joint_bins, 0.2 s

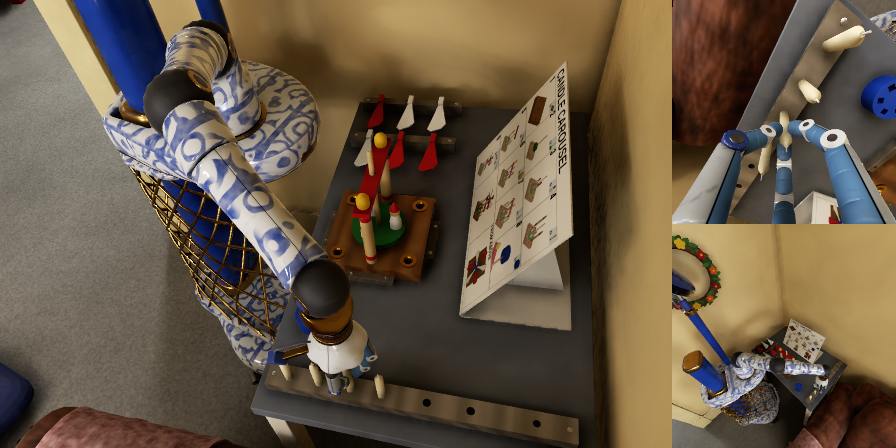R joints 53 66 35 64 -38 61 -123, 542 -348 861, -1 0 -100, -29 96 0, 11, tips 0 -10 147, 12 7 148, -14 8 147. Torso joints 579. Base. Camera 839 -630 1694, -43 49 -75, 84 52 -14

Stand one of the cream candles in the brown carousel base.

129 123 129 128 130 132 127 0 128 131 125 123 126 123 133 124 124 128 128 128 128
